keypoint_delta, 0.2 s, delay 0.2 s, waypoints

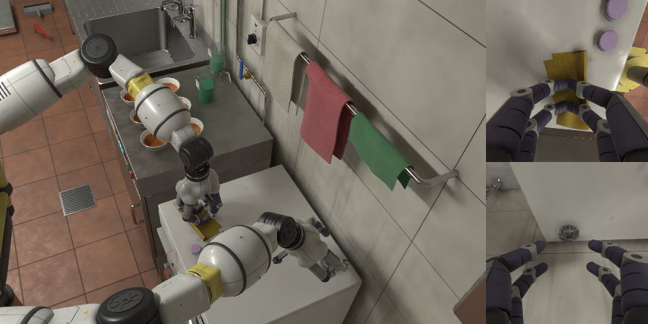R 331 1292 786, 59 77 25, -39 0 92, 98, tips 29 -62 235, 29 62 235, -29 61 235, -29 -62 235. L -111 1389 998, 0 100 0, -85 0 -52, 0, tips 29 11 231, 29 -9 230, -29 -9 230, -29 11 230. Camera 2262, 3 74 68, 100 -4 0

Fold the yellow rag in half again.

R500501499t500501500i500501500m500500500r500500500 L527500516442485466461501478t500508503i500490504m500488505r500509504
